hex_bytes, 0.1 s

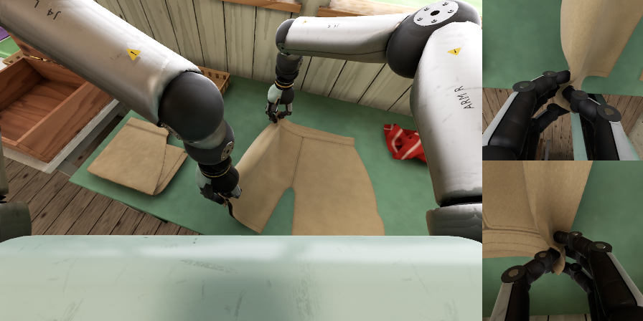R 142 563 526, 0 100 -1, -95 0 33, 2, tips 0 -12 144, 23 -2 144, 0 8 147, -23 -3 143. L -50 465 169, -1 100 0, 93 1 -36, 1, tips 0 8 144, 23 2 144, 0 -11 148, -23 8 140. Base. Head 0 60. Camera 619, 0 87 49, 100 0 0

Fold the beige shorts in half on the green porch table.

7FE7FE7DE800800800FFF8008008008008008008008008008008008008078527A8800800800FF7800800800800800800800800800800800800800800800800800
